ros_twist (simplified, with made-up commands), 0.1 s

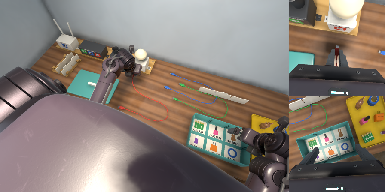R 425 -231 168, 34 0 -94, 0 -100 0, 110. L 486 372 81, 33 11 -94, 32 -95 0, 12. Base. Head 34 62. Camera 107 37 747, 39 27 -88, 56 -83 0

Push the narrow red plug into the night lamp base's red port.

right_twist: {linear: {x: 0.000, y: 0.000, z: 0.000}, angular: {x: 0.00, y: 0.00, z: 0.00}}
right_gripper: {position: 0.110}
left_twist: {linear: {x: 0.101, y: 0.025, z: -0.074}, angular: {x: 0.01, y: -0.03, z: -0.18}}
left_gripper: {position: 0.000}
cmd_vel: {linear: {x: 0.000, y: 0.000}, angular: {z: 0.00}}
head: {pan: 0.00, tilt: 0.00}
